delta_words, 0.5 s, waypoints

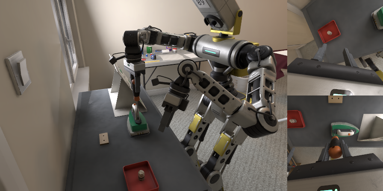R -49 324 760, 0 100 0, -47 0 88, 33. L 56 381 548, -37 91 -18, 36 32 88, 54. Base. Camera 574, -2 43 90, 100 4 0

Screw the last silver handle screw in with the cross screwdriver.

R right 2 up 1 near 3 ccw 62 close 32 L right 0 B500500500
